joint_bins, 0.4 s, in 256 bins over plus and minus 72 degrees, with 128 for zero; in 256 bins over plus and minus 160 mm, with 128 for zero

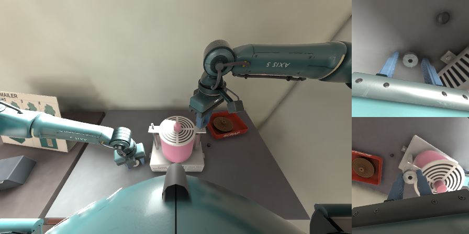R joints 104 34 -95 115 -78 89 -141, 380 -94 254, 0 -1 -100, -66 75 -1, 28. L joints 86 45 -124 120 -113 61 102, 334 186 13, 0 1 -100, 34 -94 -1, 51. Torso joints 428. Base. Head 0 46. Camera 110 0 557, 70 0 -72, 0 -100 0

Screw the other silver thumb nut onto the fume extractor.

126 128 129 128 127 128 115 0 128 128 128 128 128 128 128 26 128 128 128 128 128 128
